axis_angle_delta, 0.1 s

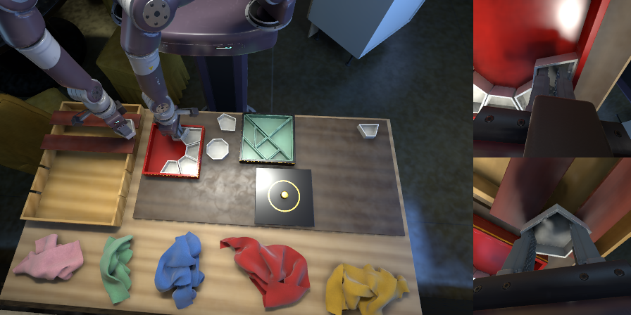R 303 -290 889, 0 0 -100, -71 -71 0, 48. L 292 -113 842, 0 0 -100, -100 0 0, 12. Base. Camera 664 157 1645, -34 -5 -94, -7 100 -3

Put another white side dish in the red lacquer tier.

right position: 0.0 0.0 0.0; gripper: 5.4
left position: 0.0 0.0 0.0; gripper: 0.6
base: 0.0 0.0 0.0
